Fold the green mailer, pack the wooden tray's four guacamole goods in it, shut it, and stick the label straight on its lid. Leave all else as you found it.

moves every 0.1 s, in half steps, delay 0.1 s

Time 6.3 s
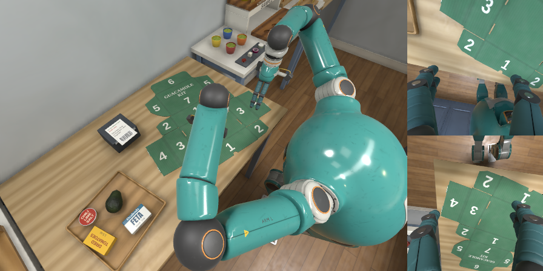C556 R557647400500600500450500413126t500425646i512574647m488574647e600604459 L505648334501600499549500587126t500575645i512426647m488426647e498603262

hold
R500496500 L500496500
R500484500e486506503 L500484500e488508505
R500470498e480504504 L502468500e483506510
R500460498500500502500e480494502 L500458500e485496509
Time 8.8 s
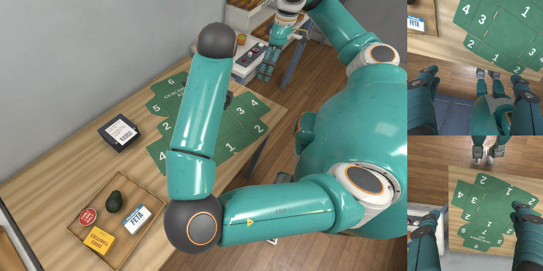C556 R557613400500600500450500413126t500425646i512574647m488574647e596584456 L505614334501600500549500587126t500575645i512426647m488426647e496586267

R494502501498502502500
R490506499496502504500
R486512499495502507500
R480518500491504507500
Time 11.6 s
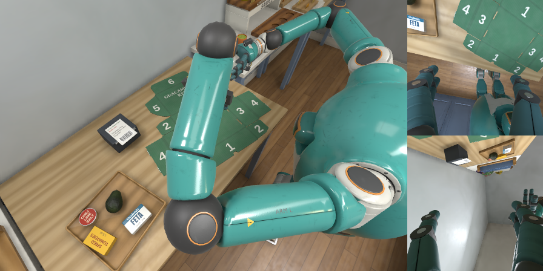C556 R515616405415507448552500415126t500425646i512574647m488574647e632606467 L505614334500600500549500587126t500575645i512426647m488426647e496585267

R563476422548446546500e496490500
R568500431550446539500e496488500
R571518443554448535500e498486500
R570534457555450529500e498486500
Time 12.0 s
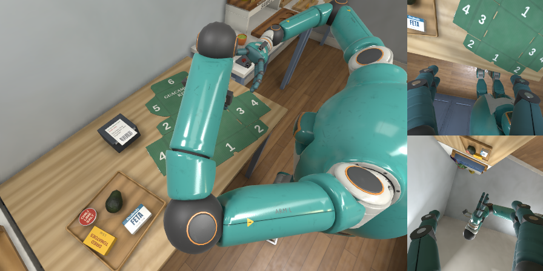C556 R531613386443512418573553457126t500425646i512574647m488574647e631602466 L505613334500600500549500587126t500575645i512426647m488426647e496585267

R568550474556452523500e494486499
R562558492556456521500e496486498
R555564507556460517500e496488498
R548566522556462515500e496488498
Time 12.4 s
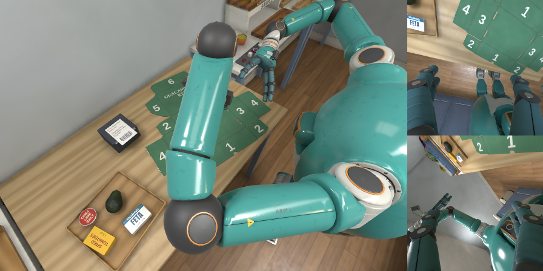C556 R545626383468541415570571508126t500425646i512574647m488574647e631600466 L505614334501600500549500587126t500575645i512426647m488426647e496585267

R539560534555466511500e494488499
R532558545555472507500e494490499
R525552552553476507500
R519544556549480505500
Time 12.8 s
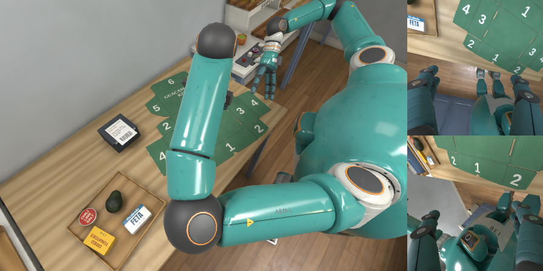C556 R553639392482571433559563551126t500425646i512574647m488574647e630597466 L505614334500600500549500587126t500575645i512426647m488426647e496585267

R516538559545484504500
R509530557540486502500
R507524556538488502500
R505518552534492501500
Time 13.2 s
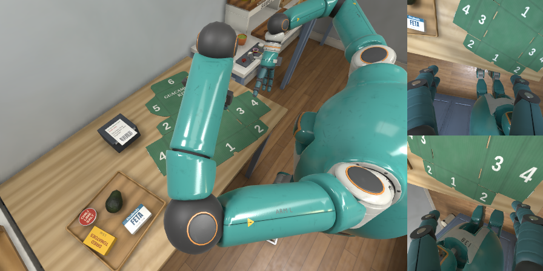C556 R556647406486589456551544574126t500425646i512574647m488574647e630594466 L505614334500600500549500587126t500575645i512426647m488426647e496585267

R504512546530494501500e498502500
R502508538524494502500e498502500
R501504532518496500500
R500502524514498501500
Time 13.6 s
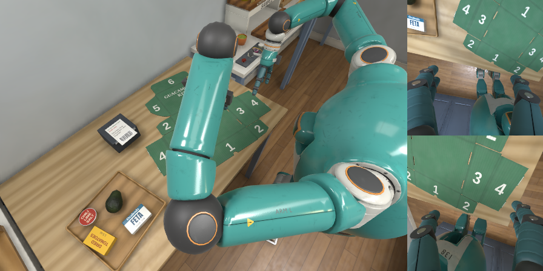C556 R557649415487595473548530583126t500425646i512574647m488574647e630594466 L505613334500600500549500587126t500575645i512426647m488426647e496585267

R501504516510500499500
hold
R498500502502500500500
hold
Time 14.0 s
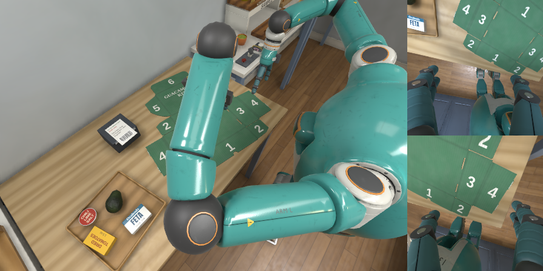C556 R557649417487597478548526584126t500425646i512574647m488574647e630594466 L505614334500600500549500587126t500575645i512426647m488426647e496585267

hold
R502518498t500503500i500497500m500497500 L502526496504500498500t500497500i500503500m500503500e506500475
R502532498t500512500i500488500m500488500 L503558492510500495500t500488500i500512500m500512500e510510453
R502526498 L505590487515500493500t500488500i500512500m500512500e512530437
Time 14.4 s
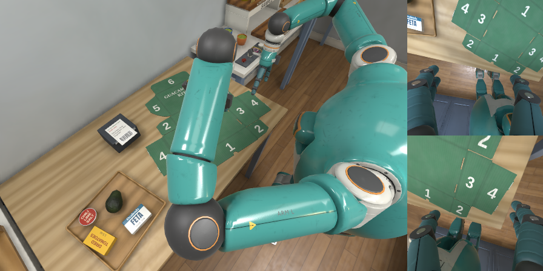C556 R557653417488597478547526584123t500429646i512569647m488569647e629595466 L506620333502600503549496587123t500571646i512430647m488430647e497586262

Rt500510499i500489499m500489499 L505610485519500490500t500490500i500511500m500511500
Rt500507499i500490499m500490499 L506616483521500488500t500493500i500511500m500511500
Rt500506500i500489500m500489500 L506616483519500490500t500494500i500511500m500511500
Rt500506500i500488500m500488500 L505596485515500493500t500494500i500511500m500511500
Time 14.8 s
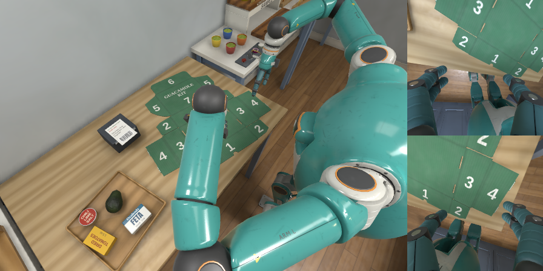C556 R557654417487597478547526584097t500441645i512555646m488555646e630596466 L507644330510598517548481586096t500559646i512445647m488445647e501597247

Rt500506500i500487500m500487500 L503570490512500495500t500494500i500511500m500511500
Rt500507500i500488500m500488500 L502536496508500497500t500493500i500511500m500511500
Rt500508500i500488500m500488500 Lt500492500i500511500m500511500
Rt500509500i500488500m500488500 Lt500491500i500512500m500512500
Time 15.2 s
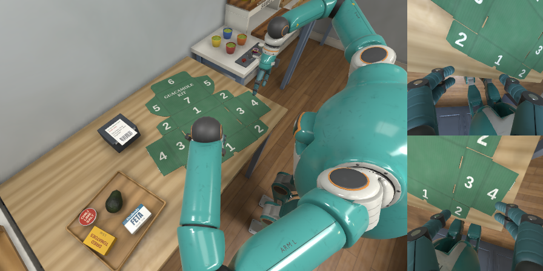C556 R557654417487597478548526584075t500449646i512541647m488541647e630596466 L508654329512597523547474584076t500551646i512458647m488458647e504600241

Rt500509500i500488500m500488500 Lt500491500i500512500m500512500
Rt500509500i500488500m500488500 Lt500491500i500512500m500512500
Rt500509500i500495500m500495500 Lt500492500i500505500m500505500
Rt500512500i500495500m500495500 Lt500489500i500506500m500506500
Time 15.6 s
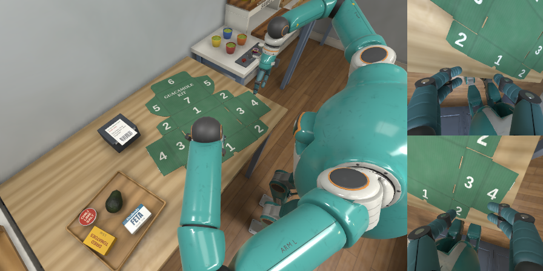C556 R557654417487597478548526584051t500459646i512528647m488528647e630596466 L508654329512597523547474584053t500541646i512471647m488471647e503600241

Rt500512500 Lt500488500i500504500m500504500
Rt500508500i500499500m500499500 Li500501499m500501499 B500501499
Rt500505499i500494499m500494499 Lt500494498i500507498m500507498 B500504495
Rt500502500i500499500m500499500 Lt500497500i500501500m500501500 B500509489
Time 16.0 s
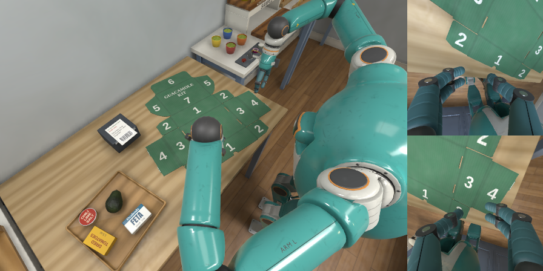C556 R557654417487597478548526584038t500470645i512525646m488525646e630596465 L508654329512597522548474584038t500529646i512474646m488474646e503600242

Rt500506499i500496499m500496499 Lt500494499i500503500m500503500 B499515483
Rt500513497i500492498m500492498 Lt500488497i500506498m500506498 B499520478
Rt500502500i500502500m500502500 Lt500499500i500499500m500499500 B499524473
Rt500498501 B500528468
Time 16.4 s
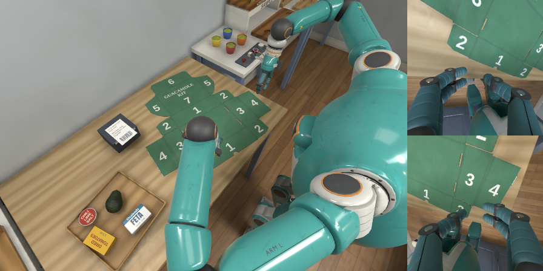C556 R559654414486597478552526581024t500479644i512520645m488520645e633596460 L505654329514597522552474581025t500521644i512479645m488479645e497600242

B500531464
B500533461
B499535459
B499536458
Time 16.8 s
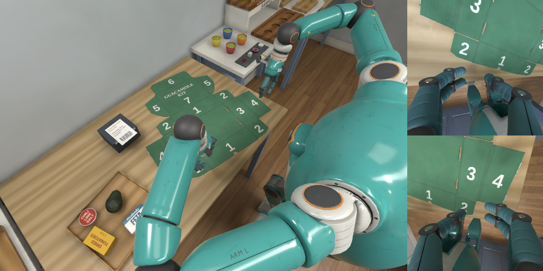C556 R563654407483597480562526574033t500474645i512525646m488525646e643596441 L498654330516597520562474574033t500526645i512475646m488475646e477600244

B500536458
B500536458
B500535460
B500533462
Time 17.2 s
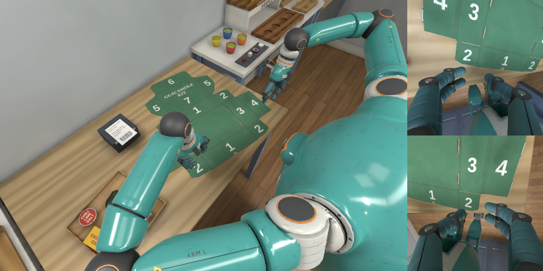C556 R565654399481597483571526565034t500474645i512525646m488525646e649596423 L491654331519597517571474565033t500526645i512475646m488475646e460600249

B499530465
B499526469
B499523473
B500519478
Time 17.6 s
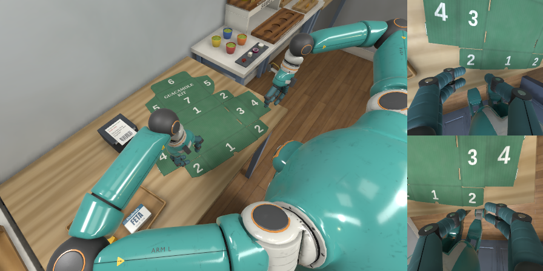C556 R567654393480597485577526558034t500474645i512525646m488525646e653596409 L486654332520597516577474558034t500526645i512475646m488475646e447600254

B500514484
B500508490
B500503495
hold
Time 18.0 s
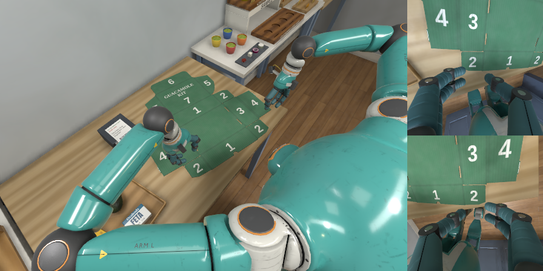C556 R567654391479597485579525555034t500474645i512525646m488525646e653596404 L484654333521597515579474555034t500526645i512475646m488475646e443600256

hold
hold
hold
R498528500 L498530498
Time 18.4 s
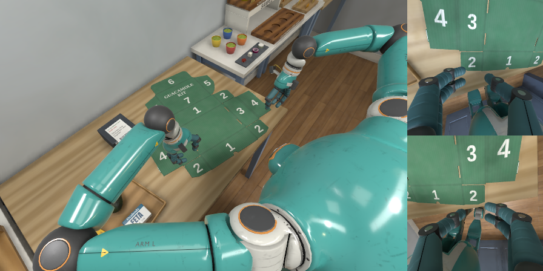C556 R567654391479597485579526555034t500474645i512525646m488525646e654596404 L485654333521597515579474555034t500526645i512475646m488475646e443600256

R498560500 L497562494
R496588498 L495592492
R494598499500498502500 L493606493
R496588498 L495594494
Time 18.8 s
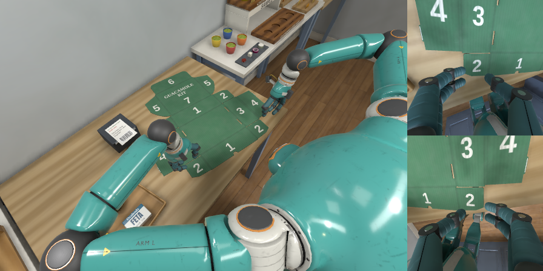C556 R566671391479597485579526556034t500474645i512525646m488525646e652604405 L484672332521597515579474555034t500526645i512475646m488475646e443608255

R498566500 L500568498500498500500
R500544500 L500548498
R502530500 L500532498
R500516500 L500516500
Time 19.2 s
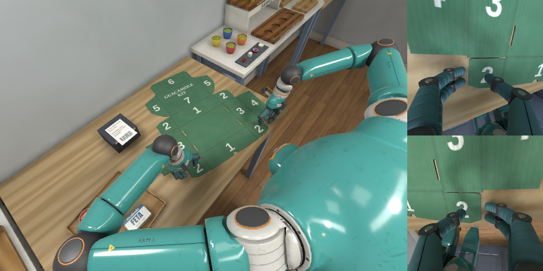C556 R566683391479597485579526556033t500474645i512525646m488525646e651610406 L484684331521597515579475556033t500526645i512475646m488476646e443614255

Ri500500501
Li500499501m500499501
Ri500501501m500501501
R498504498
R491502495i500502502m500501502 L507504507m500498502
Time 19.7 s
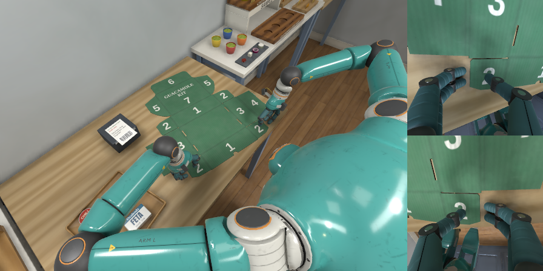C556 R566683391479597486579525556033t500474645i512524646m488524646e651610406 L483684331520597514579475556032t500526645i512476646m488476646e443614255

R485502489e484500505 L513502513i500498502
R483502488 L515502515502500498500m500498502
R485504487496500502500m500501501 L515504511504500496500i500498501m500498501
R493502493485500515500 L508502503512500483500m500498501
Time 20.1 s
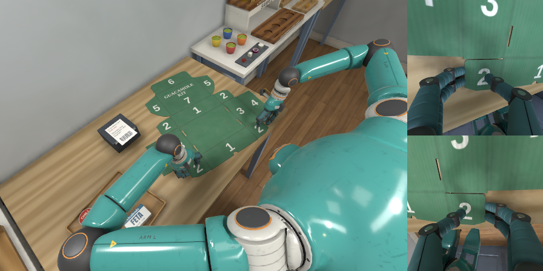C556 R563682390479597486579525556034t500474645i512526647m488525647e648610407 L486683333521597515579474556034t500526645i512474647m488475647e443615258

R502500498475500531500 L500500498521502468500
R506500499470500539500m500499500 L495500494526502459500i500501500e508482433
R506498499468500541500 L495498494528500459500m500501501
R504496498468500541500i500498500m500498500 L495496494528500459500i500502500
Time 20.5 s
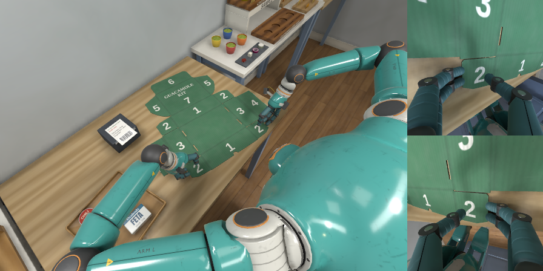C556 R564681390459587471571550550036t500474645i512527647m488527647e657609403 L485682333541587528571450550036t500526645i512473647m488473647e444612248

R504494498470500539500 L496494496528500459500m500502500
R502490498471500537500i500496500m500496499 L496490496526500461500i500503500
R500484496475500534500 L498486498525500466500i500504500m500504500
R496476498479500530500i500494499m500494498 L502478502521500472500i500506499m500505499
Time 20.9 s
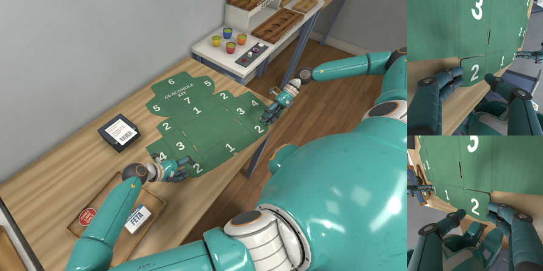C556 R566678391437564456553577537039t500474645i512530648m488530648e668612396 L483680331563564544552423537039t500526645i512470648m488470648e447614236

R494470497482500524500i500492499m500492498 L507470505516500478500m500507499
R487466489487498515500i500491498 L513466509511500485500i500509498m500508498
R480466484i500491499m500492499 L521464514m500509499
R476464478 L528462517i500508499m500508499
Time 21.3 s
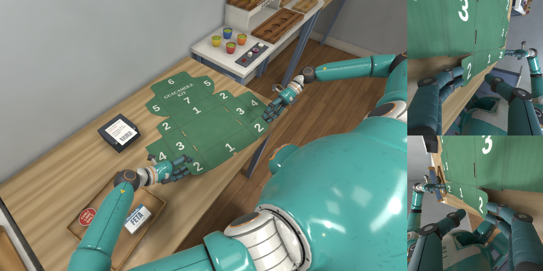C556 R565671391431555452545584531032t500474645i512524645m488523646e670612395 L484673332568555548545416532033t500526645i512475646m488475646e447614234

R472466477i500495501m500497500 L530464521
R469470475498498502500i500499501 L534470523m500501501
R468474475i500502502m500503501 L536474523i500498501m500498501
R467478473500498500500i500505502m500505501 L536478525500500500500i500495502m500495502
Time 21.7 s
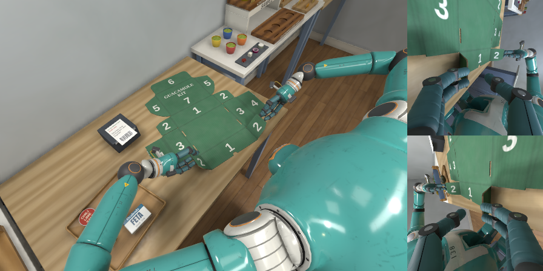C556 R559664387431554452544584531027t500474645i512517645m488520646e668611396 L490666336569554549544416531026t500526645i512483645m488482645e447612236

R465484473502500498500i500507503m500505501 L538482525i500493502m500493502
R465494471502500496500i500508503e473500517 L540492524496500502500i500492502m500492503
R467502473503500494500i500510503e470498519 L540502522494500505500i500491502m500491503
R480504482i500512503 L528504515498500504500i500492502
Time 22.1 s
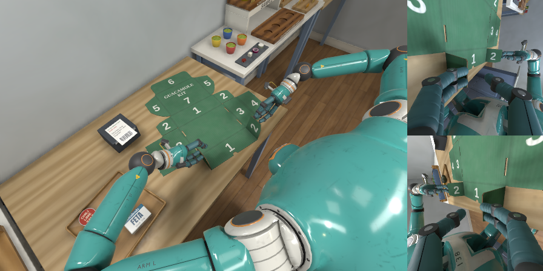C556 R552662381432556453546583533029t500474645i512516645m488524646e663610400 L497664341567557547546418533033t500526645i512476647m488476647e445613242

R495506490i500515503 Li500497501m500498500
Ri500510501 Li500500499
R500500500i500505500 Li500502499m500501499
Ri500497499
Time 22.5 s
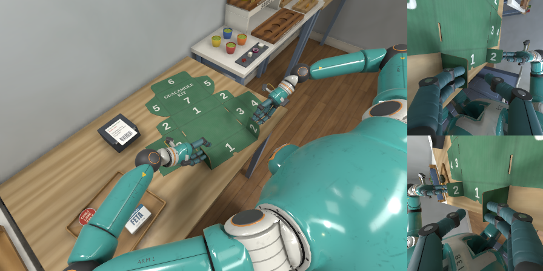C556 R551663380433557453546582533037t500474645i512531648m488525647e662611400 L499664342567557548547418533035t500526645i512474647m488473647e445614243

R496502498502500498500i500495499 L502502502498500500500m500502499
R481508486505500491500i500495499 L517506512493500507500
R463514471511500485500 L534512523489502515500
R455520468516500480500 L543518530486502519500
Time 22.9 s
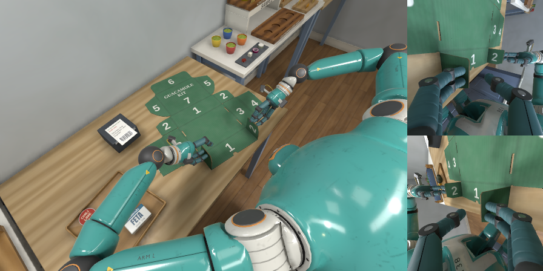C556 R547664377436563455551578536034t500474645i512526647m488525647e657611403 L502665344564563544552422536034t500526645i512475646m488475646e444614248

R457524470518500476500i500499500 L543524530484500522500
R459530472518502474500i500499500 L543530528482500524500
R462534475518502476500 L541534528482498526500
R468534481518502478500 L532536523484498524500
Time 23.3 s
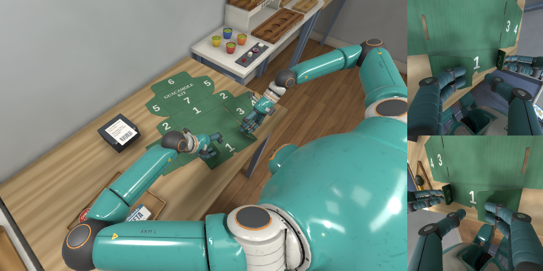C556 R539670371448577463563564544034t500474645i512525647m488525647e643611408 L510671349553577536563436544034t500526645i512475646m488475646e443616262

R476534484516500480500 L524534518488498519500
R485532489511500485500 L515532513491500515500e509508551
R489528493507500491500 L511526509493500511500
R494518497504500496500 L506518503
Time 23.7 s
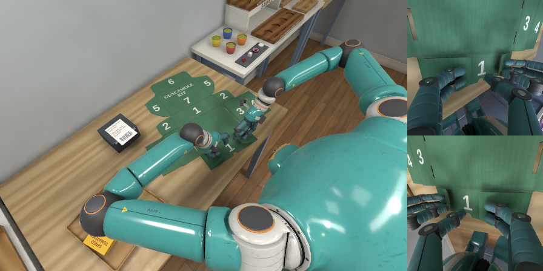C556 R534678368459586471570550550033t500474645i512525647m488525647e627613411 L515679353541586529571450549033t500526645i512475646m488475646e445619278

R498510496 L504512500
L500506500
R500504500498500502500 L498502498500500498500m500499501
R511486507491500509500i500501501 L489484491507500489500
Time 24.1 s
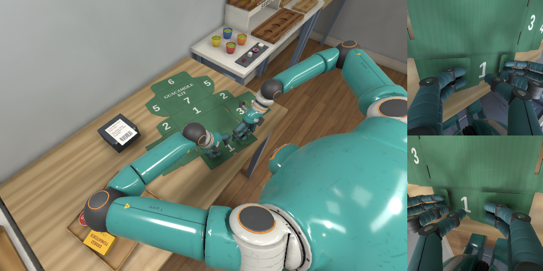C556 R534678368459587472571550550032t500474645i512524646m488524646e626614411 L515680353541587529571450550032t500526645i512476646m488477646e445619279

R526464516484500518500i500502501m500502501 L474462482512500481500i500498501m500498501
R547444532480500526500 L450444464518500474500m500498501
R569442548482500526500 L431442450518502476500
R578464563497500506500m500500499e597454467 L415464448506500495500m500499500
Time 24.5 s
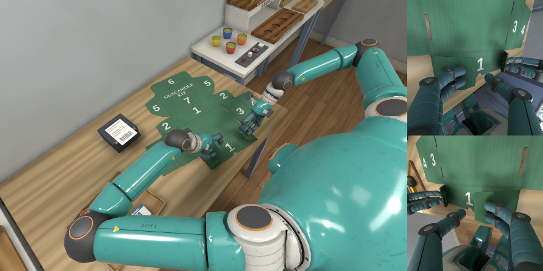C556 R544668375446575462562566543034t500474645i512525647m488525647e648609407 L505669346554575538562434543034t500526645i512475647m488474647e443613258

R577488575510500483500m500499500e556450477 L401488455490500517500
R555492595517500472500 L391492478480500526500m500501499
R528490608519498472500 L390490508479500528500
R488496610518498476500 L402496547482500524500
